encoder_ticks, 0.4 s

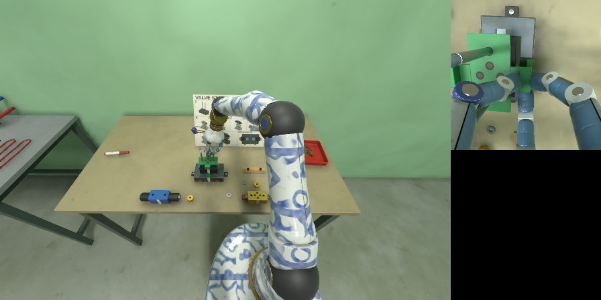R joints -4 40 23 83 0 60 49, 541 226 135, -10 23 -97, 87 -45 -20, 8, tips 0 -13 147, 11 6 147, -9 5 146. Torso joints 569. Base. Head 0 48. Camera 19 151 731, 67 0 -74, 0 -100 0
2007,2502,2306,2989,2051,2732,2609,8,0,-13,147,11,6,147,-9,5,146,569,0,0,2048,2049,2595

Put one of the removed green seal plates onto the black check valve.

2004,2526,2299,3007,2047,2689,2603,0,1,2,139,-3,-11,136,-2,0,141,569,0,0,2048,2049,2595
